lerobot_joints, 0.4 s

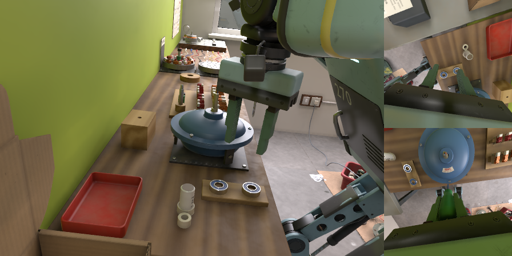R joints 152 20 -94 118 -59 82 91, 339 -28 245, 0 1 -100, 8 -100 -1, 27. L joints 150 61 -109 127 -74 88 123, 401 268 184, 2 0 -100, 87 -50 2, 45. Torso joints 375. Base. Camera 484 689 387, 1 -91 -42, -99 -6 9
{"right_j1.pos": 152.1, "right_j2.pos": 19.9, "right_j3.pos": -93.9, "right_j4.pos": 118.5, "right_j5.pos": -59.1, "right_j6.pos": 81.8, "right_j7.pos": 90.6, "right_grip.pos": 24, "left_j1.pos": 150.5, "left_j2.pos": 61.3, "left_j3.pos": -108.9, "left_j4.pos": 127.2, "left_j5.pos": -73.9, "left_j6.pos": 87.6, "left_j7.pos": 123.1, "left_grip.pos": 41, "t1.pos": 374.7, "forward.pos": 0.0, "left.pos": 0.0, "turn_left.pos": 0.0}

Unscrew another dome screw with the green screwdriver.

{"right_j1.pos": 152.3, "right_j2.pos": 20.6, "right_j3.pos": -94.8, "right_j4.pos": 119.5, "right_j5.pos": -59.2, "right_j6.pos": 81.4, "right_j7.pos": 95.8, "right_grip.pos": 0, "left_j1.pos": 150.5, "left_j2.pos": 61.3, "left_j3.pos": -108.9, "left_j4.pos": 127.2, "left_j5.pos": -73.9, "left_j6.pos": 87.7, "left_j7.pos": 123.2, "left_grip.pos": 41, "t1.pos": 374.2, "forward.pos": 0.0, "left.pos": 0.0, "turn_left.pos": 0.0}
